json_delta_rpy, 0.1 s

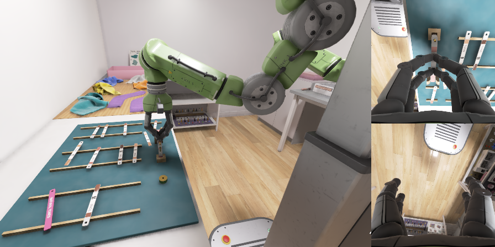R 332 -71 136, 0 0 -100, -28 96 0, 126, tips 18 -74 147, 18 74 147, -18 74 147, -18 -74 147. L 201 437 80, 0 0 -100, -3 100 0, 0, tips 18 6 146, 18 -6 146, -18 -7 146, -18 8 147. Base. Camera -317 451 370, 88 -18 -44, -19 -98 2

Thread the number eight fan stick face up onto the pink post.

{"left": {"position": {"x": -0.5, "y": -0.3, "z": -6.8}}}
